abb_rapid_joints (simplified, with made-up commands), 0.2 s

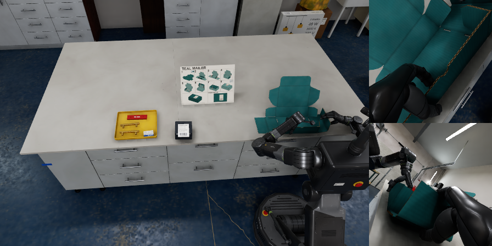R joints 31 30 -13 67 127 -78 -89, 510 -183 51, 18 83 -53, 12 52 85, 52, tips 13 9 124, 23 81 124, 6 70 123, -10 41 61, -21 40 55. L joints 48 25 -51 111 34 -93 39, 454 62 21, -13 4 -99, -93 33 13, 51, tips 16 -12 124, 23 -79 125, 6 -77 125, -10 -41 64, -22 -39 59. Torso joints 272. Base. Camera -690 865 1466, 65 -2 -76, -3 -100 0
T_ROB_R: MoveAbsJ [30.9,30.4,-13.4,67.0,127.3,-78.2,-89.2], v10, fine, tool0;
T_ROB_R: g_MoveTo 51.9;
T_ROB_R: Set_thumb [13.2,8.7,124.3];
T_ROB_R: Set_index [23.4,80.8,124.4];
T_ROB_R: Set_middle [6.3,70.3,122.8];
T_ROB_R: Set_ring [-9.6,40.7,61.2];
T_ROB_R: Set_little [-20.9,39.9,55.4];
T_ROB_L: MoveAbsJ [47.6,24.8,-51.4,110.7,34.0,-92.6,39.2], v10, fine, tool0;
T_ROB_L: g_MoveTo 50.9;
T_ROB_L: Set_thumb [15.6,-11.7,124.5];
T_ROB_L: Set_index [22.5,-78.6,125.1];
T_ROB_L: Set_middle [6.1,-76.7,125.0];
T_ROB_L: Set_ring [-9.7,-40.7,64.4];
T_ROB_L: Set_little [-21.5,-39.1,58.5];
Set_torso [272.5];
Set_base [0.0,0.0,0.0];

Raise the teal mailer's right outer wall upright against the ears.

T_ROB_R: MoveAbsJ [31.1,29.9,-13.3,66.8,127.7,-78.7,-89.7], v20, fine, tool0;
T_ROB_R: g_MoveTo 41.0;
T_ROB_R: Set_thumb [16.2,19.2,123.8];
T_ROB_R: Set_index [23.4,80.9,125.4];
T_ROB_R: Set_middle [6.3,76.5,124.9];
T_ROB_R: Set_ring [-9.6,40.7,59.5];
T_ROB_R: Set_little [-20.8,39.9,53.4];
T_ROB_L: MoveAbsJ [47.5,24.4,-52.0,108.6,35.5,-93.1,38.2], v50, fine, tool0;
T_ROB_L: g_MoveTo 35.9;
T_ROB_L: Set_thumb [14.7,-15.2,124.6];
T_ROB_L: Set_index [23.0,-73.4,125.0];
T_ROB_L: Set_middle [6.2,-76.1,125.4];
T_ROB_L: Set_little [-21.1,-38.9,57.8];
Set_base [0.1,0.1,0.0];
